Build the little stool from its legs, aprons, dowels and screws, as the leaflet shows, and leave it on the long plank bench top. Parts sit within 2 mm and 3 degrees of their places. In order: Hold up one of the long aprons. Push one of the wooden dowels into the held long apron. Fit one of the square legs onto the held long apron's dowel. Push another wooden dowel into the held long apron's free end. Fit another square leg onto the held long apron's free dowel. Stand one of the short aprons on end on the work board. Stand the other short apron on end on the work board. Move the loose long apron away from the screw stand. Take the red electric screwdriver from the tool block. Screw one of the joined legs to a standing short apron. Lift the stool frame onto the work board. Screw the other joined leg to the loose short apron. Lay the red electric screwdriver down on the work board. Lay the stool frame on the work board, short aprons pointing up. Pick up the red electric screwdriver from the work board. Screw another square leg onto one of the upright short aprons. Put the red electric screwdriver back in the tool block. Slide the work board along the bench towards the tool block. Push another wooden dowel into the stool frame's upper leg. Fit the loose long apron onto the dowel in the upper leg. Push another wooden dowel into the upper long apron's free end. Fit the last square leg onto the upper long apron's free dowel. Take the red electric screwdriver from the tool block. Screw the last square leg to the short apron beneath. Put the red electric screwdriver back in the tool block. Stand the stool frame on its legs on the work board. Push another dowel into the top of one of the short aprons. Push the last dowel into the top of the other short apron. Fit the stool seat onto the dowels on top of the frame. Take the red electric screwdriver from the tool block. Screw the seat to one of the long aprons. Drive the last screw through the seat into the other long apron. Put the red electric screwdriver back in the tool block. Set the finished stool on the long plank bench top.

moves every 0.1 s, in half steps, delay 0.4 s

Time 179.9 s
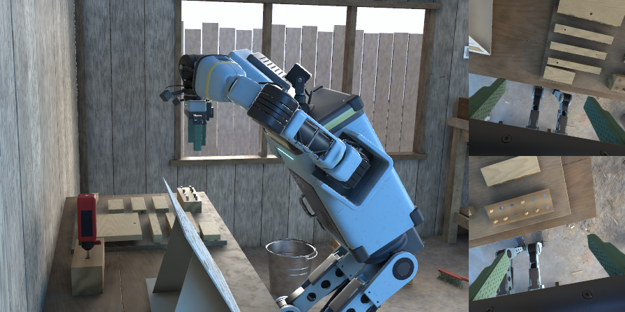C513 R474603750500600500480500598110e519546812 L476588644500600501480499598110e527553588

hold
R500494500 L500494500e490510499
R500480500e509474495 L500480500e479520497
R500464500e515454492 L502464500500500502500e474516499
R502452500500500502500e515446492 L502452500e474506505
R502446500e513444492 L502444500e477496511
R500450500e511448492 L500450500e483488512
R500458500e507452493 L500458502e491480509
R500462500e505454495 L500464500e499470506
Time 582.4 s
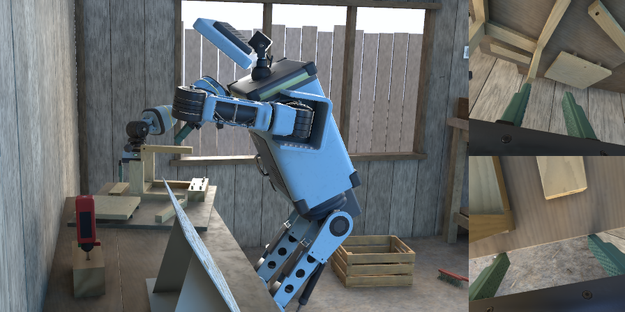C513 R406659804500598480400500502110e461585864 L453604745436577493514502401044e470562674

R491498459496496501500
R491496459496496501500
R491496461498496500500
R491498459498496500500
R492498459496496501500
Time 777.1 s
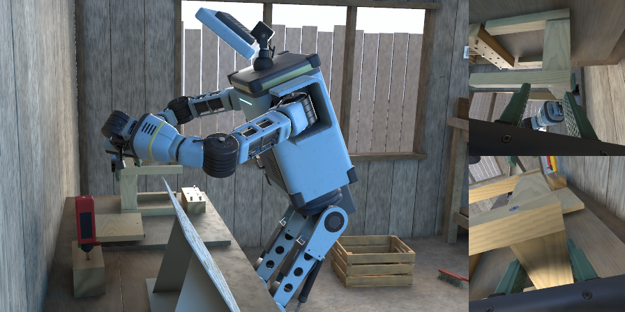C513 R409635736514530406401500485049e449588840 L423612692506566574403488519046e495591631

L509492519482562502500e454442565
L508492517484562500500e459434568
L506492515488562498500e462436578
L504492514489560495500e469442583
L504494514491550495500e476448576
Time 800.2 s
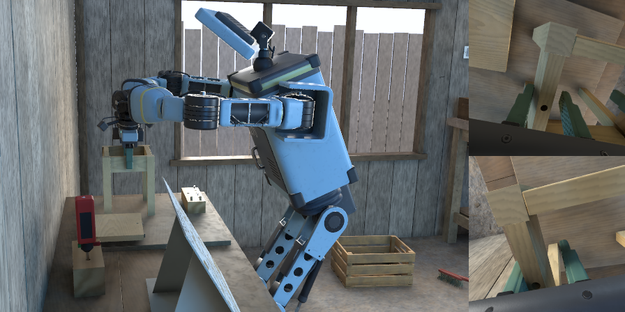C513 R409622740499600505523505403036e441559807 L420617701496598518478481596036e481563643

R498444500 L517434492500502500500
R500452500 L532438496500508500500
R498460500 L535458505501526506500
R492468499 L528482516500548512500e509494489
R482472500 L519498520500560512500e503498496
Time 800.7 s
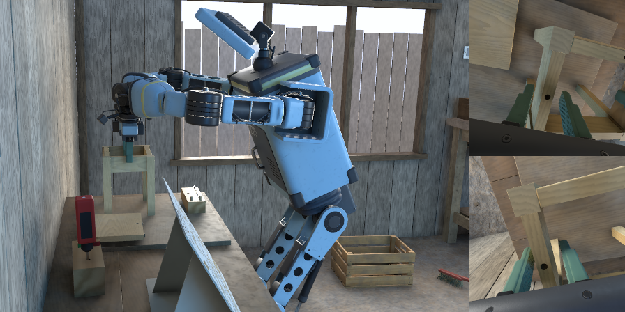C513 R409614741499600504523504403036e441556809 L420609700495598519478480595036e483560641

R476476499500502498500 L513502522500562512500
R473480497498512498500 L511502525500562514500
R475482491496522499500 L511502525502562516500
R480486487494538499500 L511502523500562516500
R485490480490552499500 L511502523500562516500
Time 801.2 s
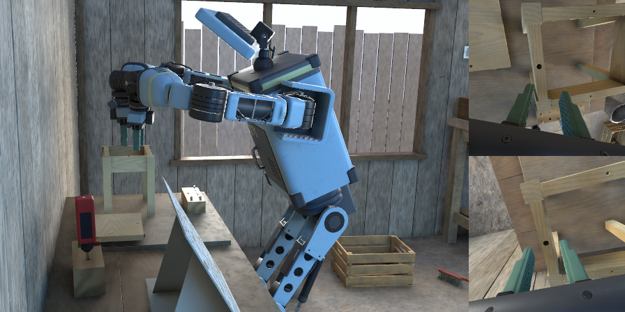C513 R407604741499600504522504403036e442551808 L428602702494598521515480597036e486556637

R489494477488560498500 L511502525500562516500e497504504
R489496477489560495500 L511502523500560516500e498502502
R491496477489560493500 L511502523500560516500e497504504
R491498477489562491500 L511504521500558516500
R491498477489562489500 L509500519500550514500
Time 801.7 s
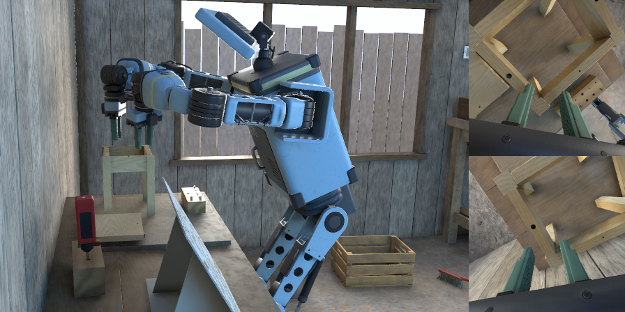C513 R401600737501600497490497401036e442550804 L431602709493596525568486572036e485559637

R491504477489560489500 L508502515499538510500
R489504477490560489500 L505502507499522506500
R489504479490560487500
R491506479490558485500e499500492 L500500500
R491508479492556483500e501504490
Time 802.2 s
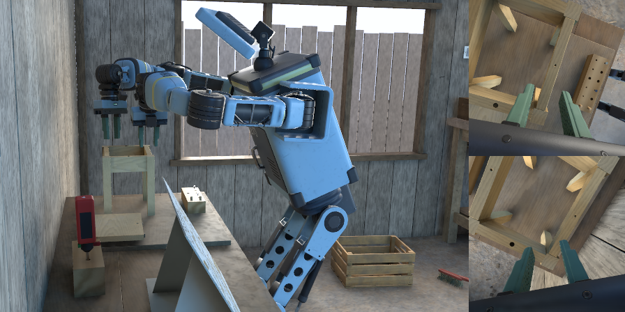C513 R399599731504599485437491423036e442551801 L433602715493596529596498529036e485561638

R494504483494546487500
R494504487495534491500
R497502492495518495500
R500502498498506498500
hold
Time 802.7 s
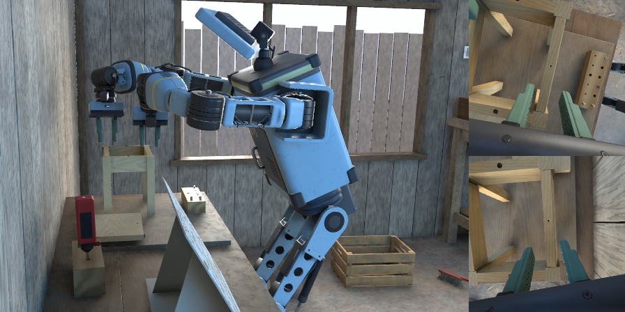C513 R396600725506596473405498470036e442553799 L434602715493596529597500523036e484561639

hold
R496522501499500506500 L500524502501500496500
R492546501498498512500 L499546504503500494500
R492560501496498515500 L499560504501500492500
R494556501496500513500 L499558504501500494500
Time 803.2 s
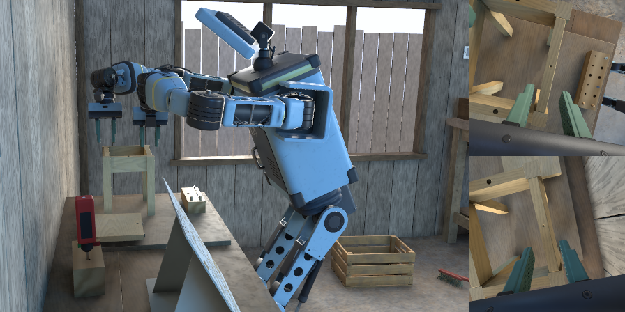C513 R396601724506595471402499478036e442554799 L434602715493596529597500523036e484561639

R498552500497500508500 L498552502501500496500e498522502
R500540500 L500542500
R500524500 L500524500
hold
hold
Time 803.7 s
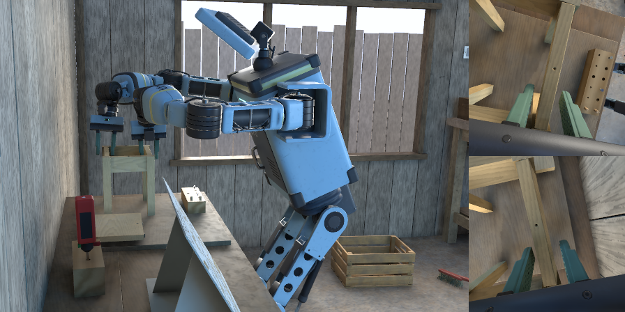C513 R394613724497595468403489477036e441558804 L434615716498595530597494523036e483568640

R500500500500500500471 L500500500500500500471
hold
hold
hold
hold
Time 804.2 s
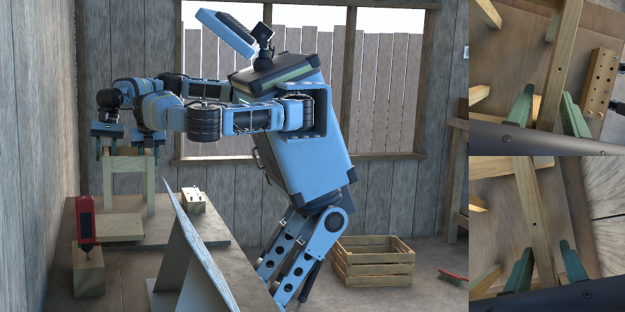C513 R394617724496595468403488477036e441561805 L434619716499595530597494523036e483570640

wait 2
R504500499501500496500 L500500498498500502500
R504500499503500492500 L498500498499500506500
R504502499502500488500 L498502498497500508500
R504502499502500488500 L496502501497500508500
R504504501504500487500 L498504500499500508500
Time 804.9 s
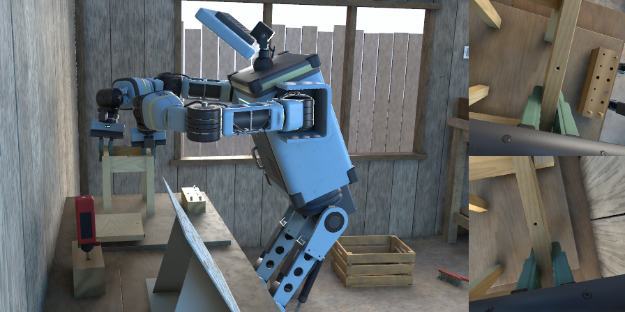C513 R394617724496595468403489478015e441561804 L434619716498595530597494523015e483570639

R504504501502500488500 L498504500497500508500
R504504501502500488500 L498504500499500508500
R504506499503500490500 L498506498499500506500
R504506499503500492500 L498506500499500504500
R502504500501500496500
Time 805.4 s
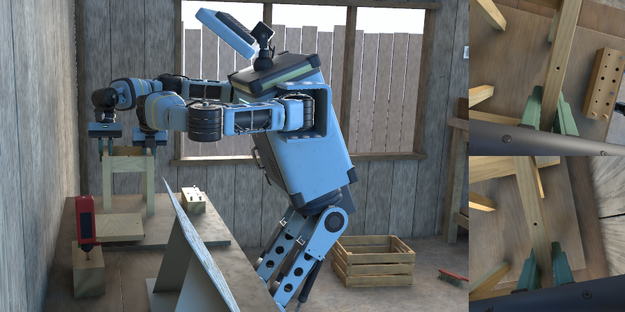C513 R394617725505595470403498477015e441562801 L433619716493595529597501523015e484570639

R500502500500500502500 L500502500501500496500
R498500500499500508521 L502500500501500492521
R498500500499500508500 L502500502501500494500
hold
L500500500
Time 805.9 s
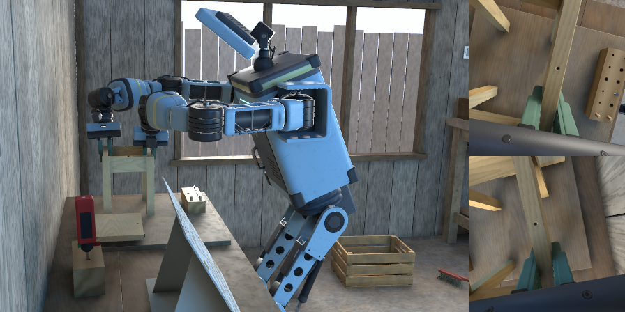C513 R395617725510595471403504477015e441563797 L433619716490595528597504523015e484570638

R500496500 L500496500
R500480500 L500480500
R500460500 L500460500
R500444500 L500444500
R500440500 L500440500e499464504
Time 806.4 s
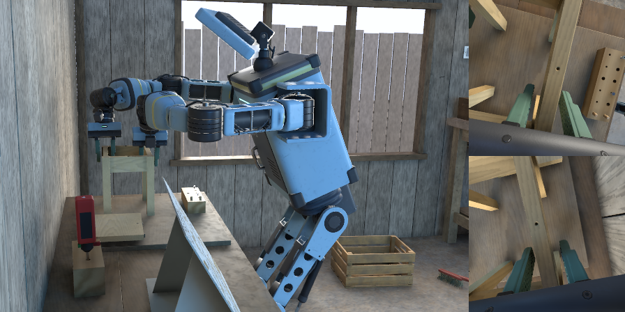C513 R395617725507595471403500477036e441562799 L433619716493595529597500523036e484570639

R498444500 L500444500
R498454500 L500454500
R500476500 L500476500
hold
L500500500
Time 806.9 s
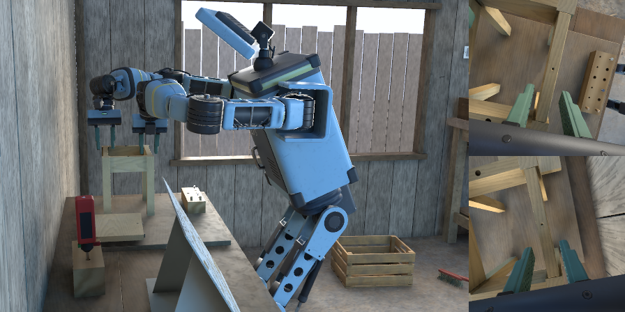C513 R395605725507595471403500477036e442557799 L433607716493595529597501523036e484564639

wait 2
B500504500
B500512499
B499520499
B499526499
B499530499
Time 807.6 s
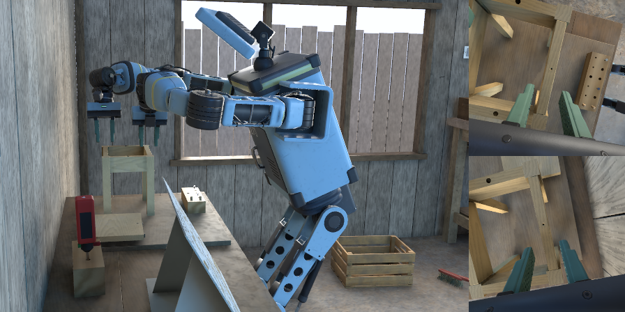C513 R395600725507595471403500477036e442554798 L433602716493595529597500523036e484561639

B499531498
B499531498
R500500500 B499528499
B499523499
B499516499
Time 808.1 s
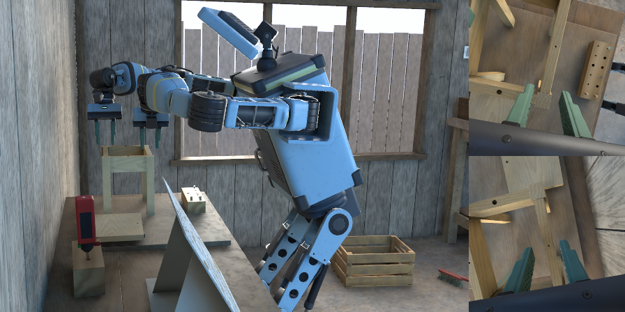C513 R397600715507595471403500478036e445554788 L436602706493595529597500523036e486561629

B500508500
hold
hold
hold
hold
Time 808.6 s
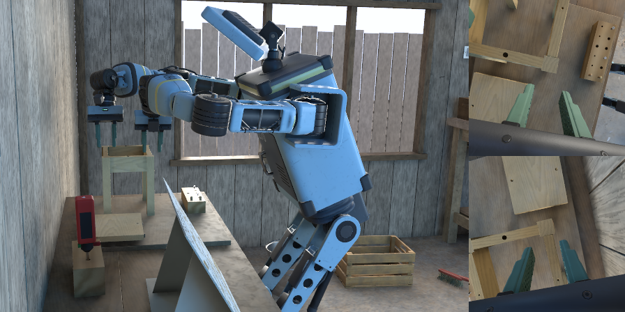C513 R401600702506595471402500478036e449554775 L439602693493595529597500522036e489561616

hold
hold
hold
R517498504501486504486 L511496478499486496464
R537496505501468510500 L522490455499470492500
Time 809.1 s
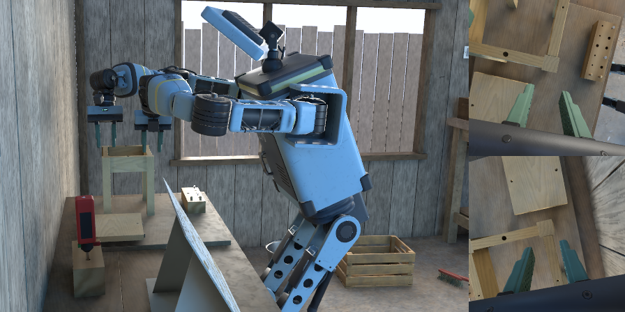C513 R401600702506595471402500478036e449554775 L439602693493595529597500522036e489561616

R553494507502454514500 L533486433498456488500
R564496508502446516500 L540484420498448486500
R568496509504442516500 L541482414496444484500e557482442
R568494509504438516500 L541482414498444482500e558480448
R570494511504438514500 L543484414498442484500
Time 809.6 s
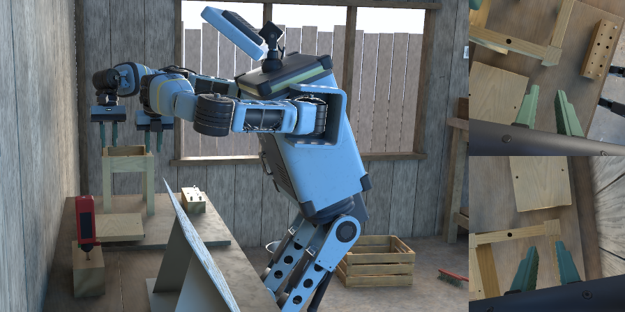C513 R404600702506596472405497467022e449553778 L441601688493596528595498533016e492561612

R568496511504438514500 L543484414496442484500
R566502509504440514500 L541482414496444486500
R562510508504440512500 L541482416496442486500
R558522508503438510500 L543484416496442486500
R556530509505438509500 L543484414496442488500e568492469
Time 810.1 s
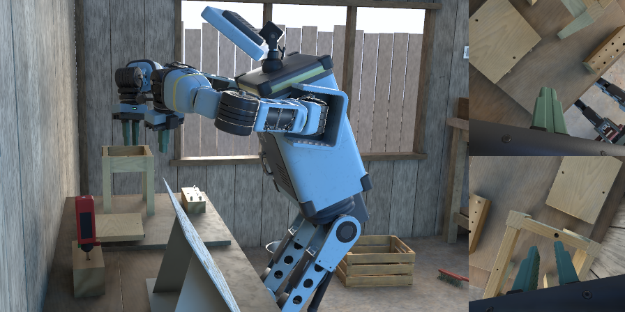C513 R422599705505598479437486423022e449550788 L452597666493597522565487575000e507557597

R553538507505438509500 L541484414496444488500e567492473
R551544505505438509500 L540482418496446488500
R549552508505438507500 L533486431497454490500
R547550508505438507500 L525490448497464492500
R547550508505438505500e497516492 L514494472497480496500
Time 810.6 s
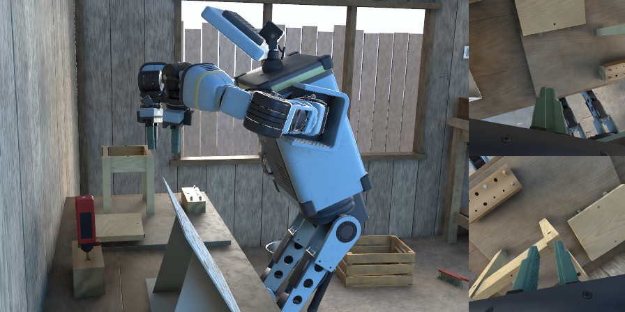C513 R439603707504599485491486401022e449551791 L464592642495599516515485598000e525556587

R547548508505438505500
R547550508505438505500
R549550508504438503500
R549548508506440503500
R545546506506442503500
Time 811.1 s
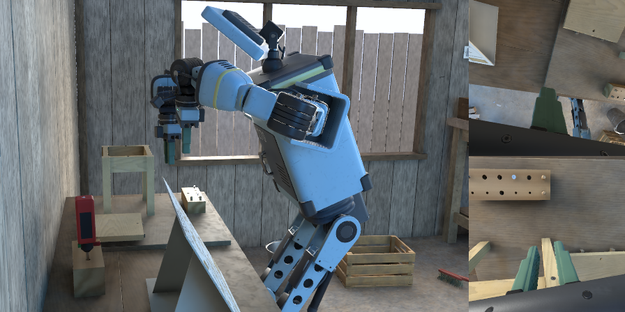C513 R452616709503600492548492413022e448556790 L472589626497599512477487597000e538556583

R537540505504450503500
R531530504502462502500
R517516504502478500500
R504506501
R500500500500500500500
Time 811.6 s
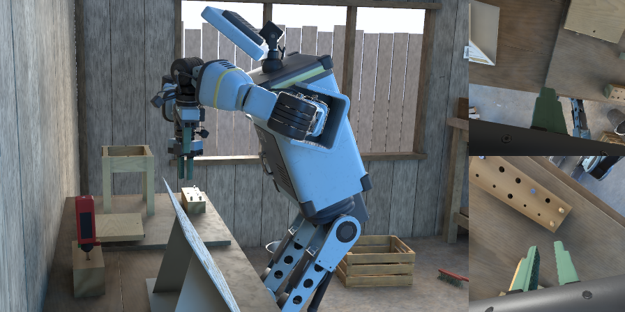C513 R465629711501600499588499452022e447562785 L472589626497599512478488597000e537556583

hold
R500504500
R500526500
R500548500e499520494
R500556500
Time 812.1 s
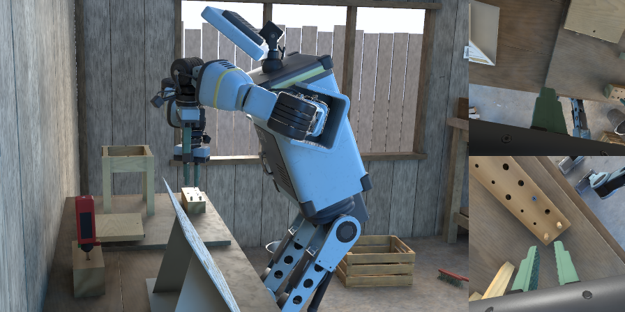C513 R469634711500600501595500469022e447564784 L472589626497599512478488597000e537556583

R500552500
R500532502
hold
R500500500
R500500500500500500478
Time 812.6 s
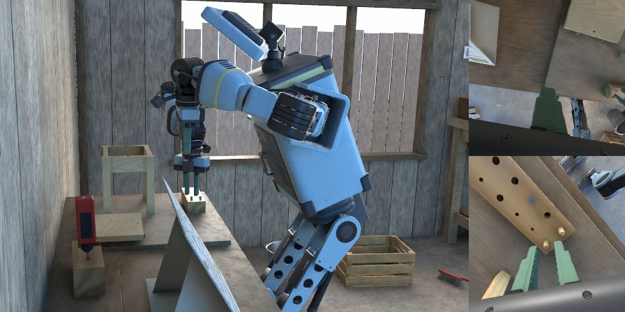C513 R469643711500600501595500469022e447568782 L472589626497599512478488597000e537556583

hold
R500500500
hold
hold
hold
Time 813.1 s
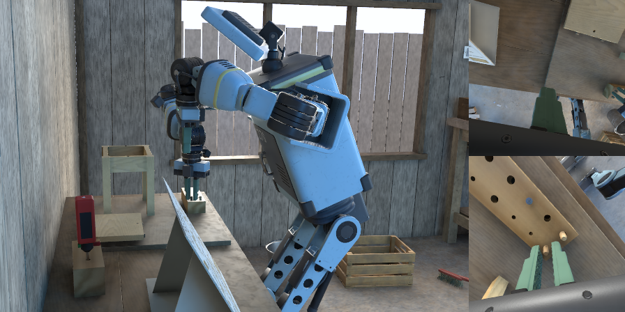C513 R469646711500600501595500469008e447570782 L472589626497599512478488597000e537556583

R500472500
R496442503500502500500
R479420509500510500500
R462410519500518500500
R443404528500524500500
R432404533500530500500e509444553
